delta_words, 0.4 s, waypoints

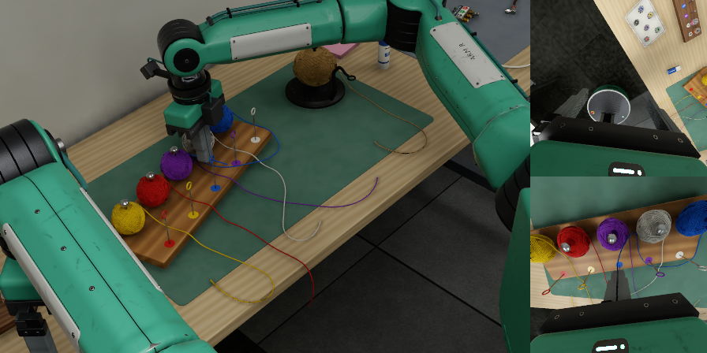R -151 865 1058, 6 100 -3, 46 0 89, 1. L -248 653 534, 0 100 0, 1 0 100, 110. Camera 1763, -4 66 75, 100 5 0

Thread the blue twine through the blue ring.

R right 0 tipaway 0 open 27 L right 0 tipaway 0
